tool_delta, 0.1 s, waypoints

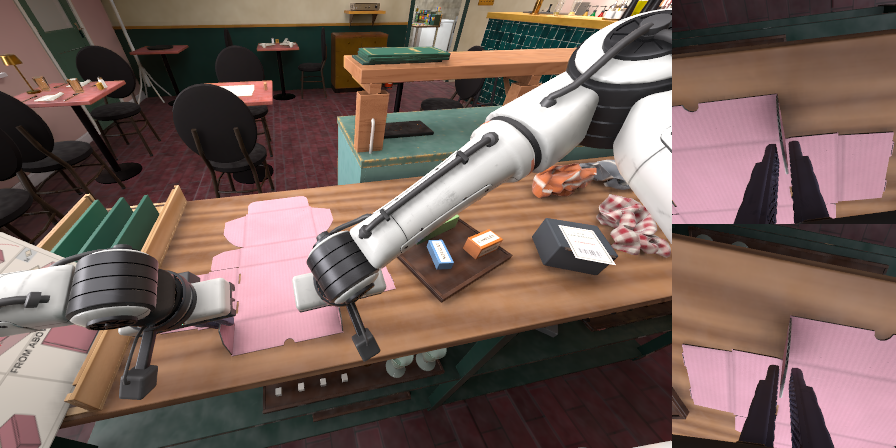R 1 450 275, -3 91 41, -97 7 -21, 12. L -213 449 229, -1 94 35, -98 7 -21, 12. Base. Head -12 42. Camera 515, 0 67 74, 100 0 0

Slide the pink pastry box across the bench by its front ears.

R488499473500500498500 L490499474500501499500 B501500500 E501499
